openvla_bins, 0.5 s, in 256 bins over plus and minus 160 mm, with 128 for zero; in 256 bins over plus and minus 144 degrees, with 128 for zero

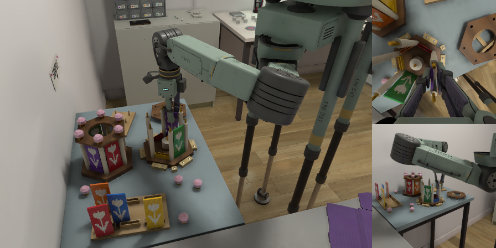R -47 -27 909, 1 81 59, 27 -57 78, 13. Base. Camera 617, -1 -81 -59

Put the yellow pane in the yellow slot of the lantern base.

127 92 91 128 128 128 28 128 128 128
